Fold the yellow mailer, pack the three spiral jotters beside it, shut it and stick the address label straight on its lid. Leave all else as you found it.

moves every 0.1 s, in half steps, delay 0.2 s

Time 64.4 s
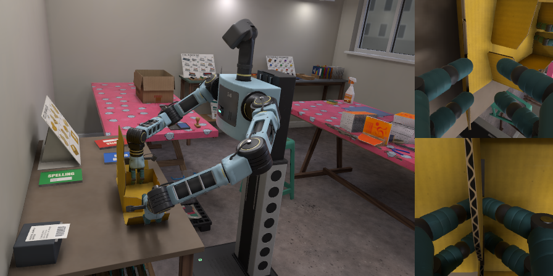C519 R430676584499600500536500407000t519491628i519504627m481504627r481492628e459617655 L459660504473562573479422558020t519519631i519483630m481483630r481519631e541592479

L476504565503500501500
L476514567490500497500i500499500m500497501
L476522565483500494500
L478528560480500493500
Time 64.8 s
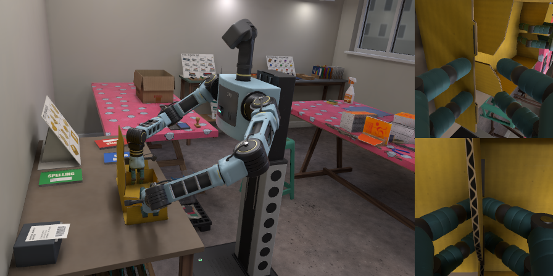C519 R430676584499600500536500407000t519491628i519504627m481504627r481492628e459617655 L455659515472557577481418554022t519519631i519480631m481481631r481519631e539594480

L483526545483500494500
L489516528
L495494510490500495500m500501500
L501468497483498494500
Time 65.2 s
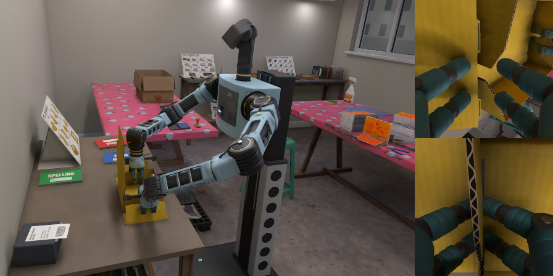C519 R430676585499600500536500407000t519491628i519504627m481504627r481492628e459617655 L452664523474566571478425562023t519519631i519480631m481479632r481519631e535594481

L502446493473498491500e503444486
L500434496468500489500m500502499e499432487
L499442496472500489500
hold
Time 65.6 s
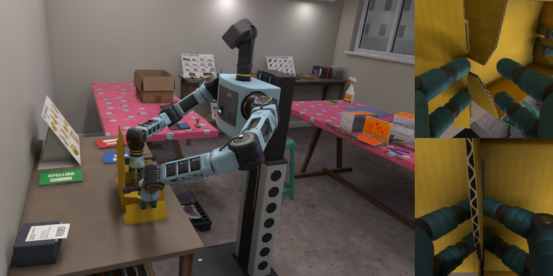C519 R430676584499600500536500407000t519491628i519504627m481504627r481492628e460617655 L452658523476574563475433570023t519519631i519480631m481479632r481519631e535589480

L499486498492500497500
hold
L498498501
hold
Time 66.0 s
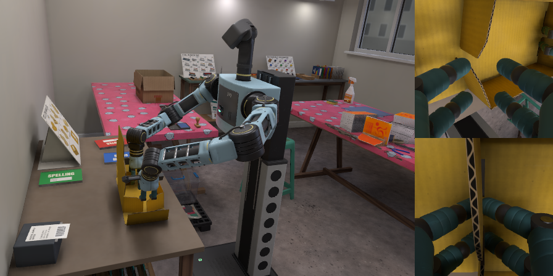C519 R430676585499600500536500407000t519491628i519504627m481504627r481492628e460617655 L452653523479581555472441576023t519519631i519480631m481481631r481519631e534582479

L500500500t500503500i500497500m500497500r500504500
L505498490503498501500
L511496479504496505500t500506500i500495500m500494500r500506500
L516494468507494508500
L521494466508494510500t500506500i500494500m500494500r500506500
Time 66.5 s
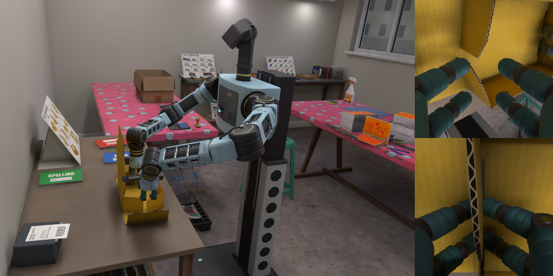C519 R430676585499600500536500407000t519491628i519504627m481504627r481492628e460617655 L452652522479581555472441576026t519521631i519479631m481479631r481521631e534582479

L523496465508494510500i500496500
L523496465508496510500t500505500i500494500m500494500r500506500
L521496466510496509500
L524496467509494507500t500505500i500494500m500494500r500506500
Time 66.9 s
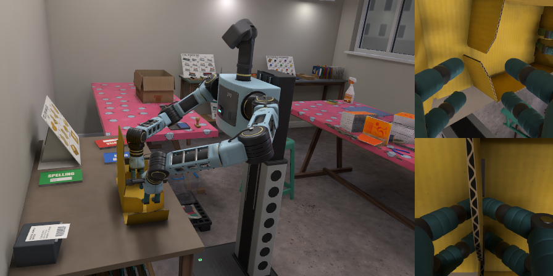C519 R430676584499600500536500407000t519491628i519504627m481504627r481492628e460617655 L456651517473577558473436572038t519527631i519473631m481474631r481527631e542583477

L525500469509494507500r500504500
L525502471507494508500t500506500i500494500m500494500r500506500
L527510475508494510500
L526514477508494510500t500506500i500494500m500494500r500506500
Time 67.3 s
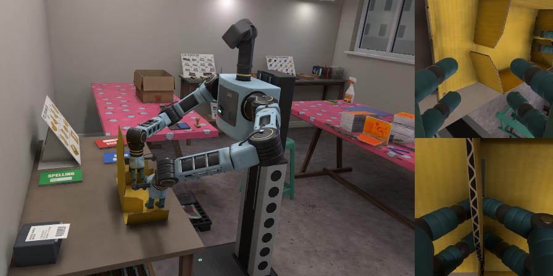C519 R430676584499600500536500407000t519491628i519504627m481504627r481492628e460617655 L460650511467572561474431568048t519532631i519468631m481468631r481532631e549583475

L524520480510494509500
L521524483509496507500t500505500i500494500m500494500r500506500
L514528491507494508500
L506532498508494510500t500505500i500495500m500494500r500506500
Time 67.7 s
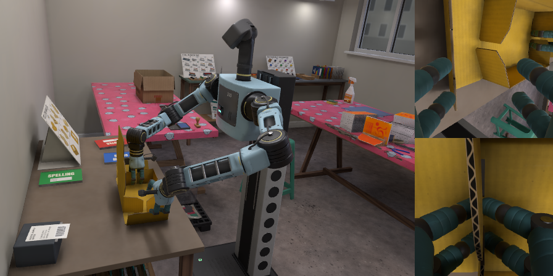C519 R430676584499600500536500407000t519491628i519504627m481504627r481492628e460617655 L464652507461567563476427563059t519538631i519463631m481463631r481537631e555584475

L501534504508494510500i500496500
L499534509508494510500t500505500i500495500m500495500r500505500
L497534514507494508500t500504500i500495500m500496500r500504500
L494532519507494508500t500505500i500494500m500495500r500505500
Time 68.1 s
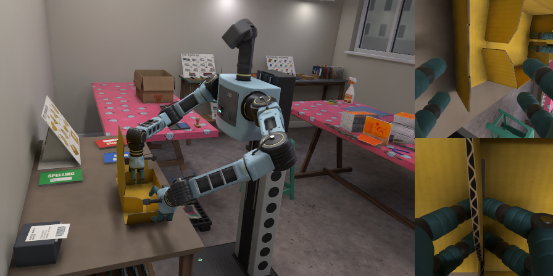C519 R430676584499600500536500407000t519491628i519504627m481504627r481492628e460617655 L466657505455562565478422559069t519543631i519458631m481457631r481543631e557587475

L492528524t500505500i500495500m500495500r500505500
L490524530503498503500t500505500i500495500m500495500r500505500
L487516533t500505500i500495500m500495500r500505500
L489510532t500505500i500495500m500494500r500506500
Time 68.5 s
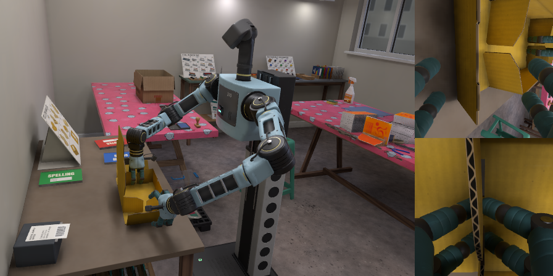C519 R430676584499600500536500407000t519491628i519504627m481504627r481492628e460617655 L465663508451557566480419555080t519548631i519452631m481452631r481548631e556590476

L488504526t500504500i500495500m500495500
L491500521
hold
L497500508
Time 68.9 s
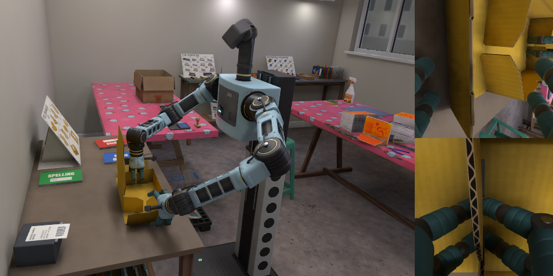C519 R430676584499600500536500407000t519491628i519504627m481504627r481492628e460617655 L463665513450556566480418554091t519554631i519447631m481447631r481554631e554592477

hold
L499500503
hold
hold
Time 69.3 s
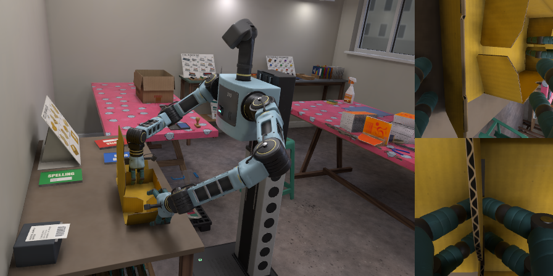C519 R430676584499600500536500407000t519491628i519504627m481504627r481492628e460617655 L463665515450556566480418554094t519555631i519445631m481445631r481555631e554592477

hold
hold
L496502501
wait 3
L481500505501500502500t500503500i500497500m500497500r500504500e485500501
L462500508503500503500t500504500i500496500m500496500e467506504
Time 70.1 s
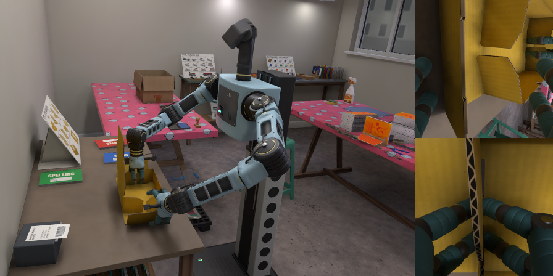C519 R430676584499600500536500407000t519491628i519504627m481504627r481492628e460617655 L462665515450556566480418554094t519555631i519445631m481445631r481555631e553592477

L449500507
L446498505
L446498504m500498500
L445500502500498500500
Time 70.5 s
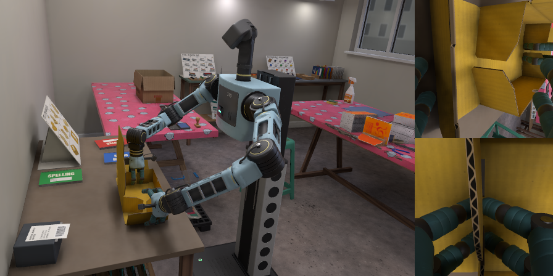C519 R430676584499600500536500407000t519491628i519504627m481504627r481492628e459618655 L457665515450554567481417553101t519559631i519441631m481443631r481559631e549593477

L446500499m500498500
L449498502501498502500
L460490507500494504500
L475480514500492506500m500501500
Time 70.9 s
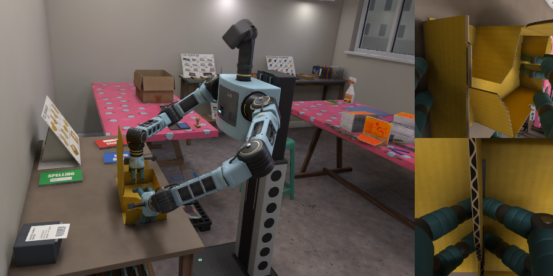C519 R430676584498600500536500407000t519491628i519504627m481504627r481492628e459618655 L448664515450555567480417553102t519559631i519441631m481440631r481559631e542595479

L486472520499488509500
L493468522500488511500m500507502
L494474519499490509500m500511504
Lm500515505
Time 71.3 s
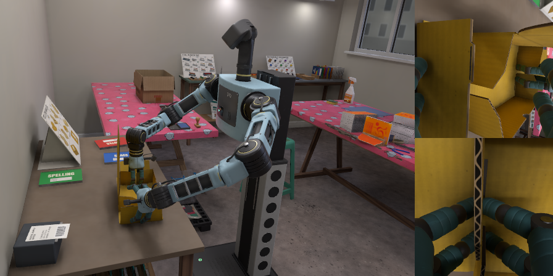C519 R430676584499600500536500407000t519491628i519504627m481504627r481492628e459618655 L444661516445554564480417552102t519559631i519441631m481431628r481559631e540594479

Lm500518506
L497498510m500521506
Lm500523507
Lm500524506
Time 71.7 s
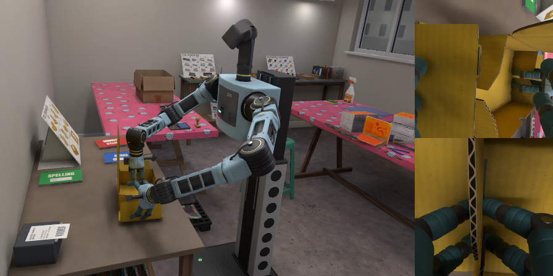C519 R430676584499600500536500407000t519491628i519504627m481504627r481492628e459618655 L444659517442553561480417553102t519559631i519441631m481430627r481559631e543593478

Lm500525506
Lm500526506
Lm500526506
Lm500527505
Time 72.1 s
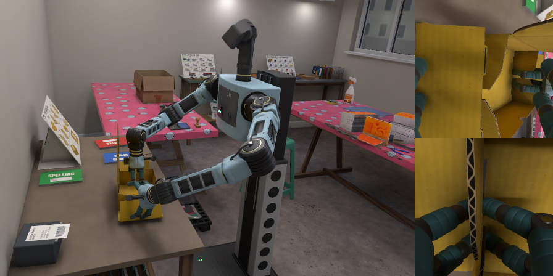C519 R430676584498600500536500407000t519491628i519504627m481504627r481492628e459618655 L444659517442553561480418553102t519559631i519441631m481434629r481559631e543593478

Lm500527505
L500500500504504500500m500527504
L505504485504508499500m500528504
L513508473504510499500m500527504
L523512470503512497500
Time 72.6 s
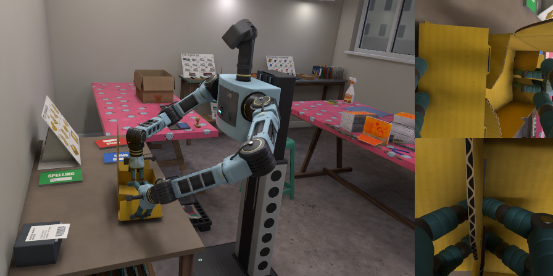C519 R430676584498600499536500407000t519491628i519504627m481504627r481492628e459618655 L445659516442554561481418554102t519559631i519441631m481439630r481559631e543592478

R503510503 L534516476503512497500m500514501
R503496503 L544518485502512495500m500505500
R503492503 L545516496500512496500m500497500
R503492503 L544512503500510496500m500491500
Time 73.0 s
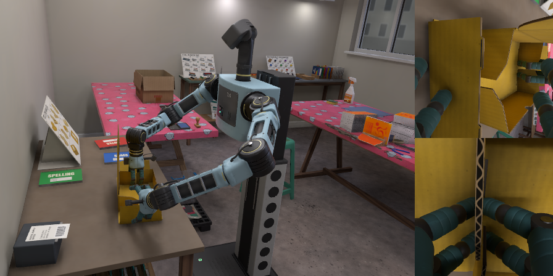C519 R430676584499600500536500407000t519491628i519504627m481504627r481492628e459618655 L448661512448554566483418554102t519559631i519441631m481461634r481559631e543594478

L537508507499508496500m500484498
L526506507499506498500m500483497
L517504506499504498500m500486497
hold
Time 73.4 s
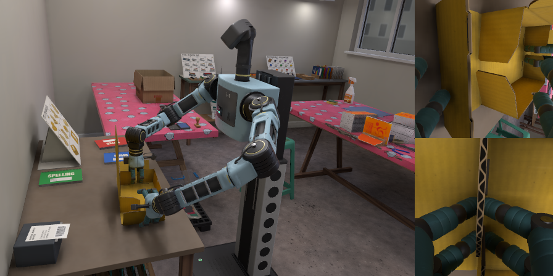C519 R430675585500600500536500407000t519491628i519504627m481505627r481492628e459617655 L455663511453555569484418555102t519559631i519441631m481455634r481559631e547593478

hold
hold
hold
hold
hold
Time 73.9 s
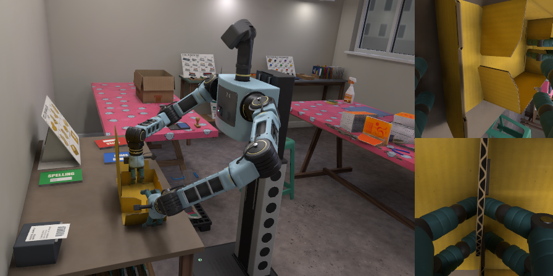C519 R430675584500600500536500407000t519491628i519504627m481505627r481492628e459617655 L457664511454556569484418555102t519559631i519441631m481441631r481559631e548593478

R503498503
R504498505 L503498503
hold
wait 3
L497502508503494501500
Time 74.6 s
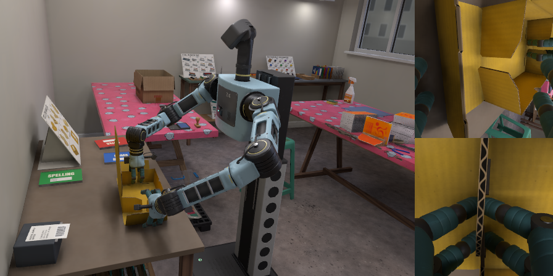C519 R430675585500600500536500407000t519491628i519504627m481505627r481492628e459617656 L457664512454556569484418555102t519559631i519441631m481441631r481559631e548593477

L492502514503490501500
L486502514503490501500
L479502512
Rm500470478 L466502507
L456500504
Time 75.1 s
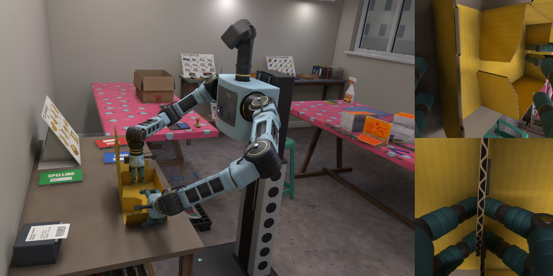C519 R430675585500600500536500407000t519491628i519504627m481505627r481492628e459617656 L456664513452555568482417554102t519559631i519441631m481441631r481559631e548594478

L449500502e447508514
L449500502
L449498502
L454496503501498502500m500499500
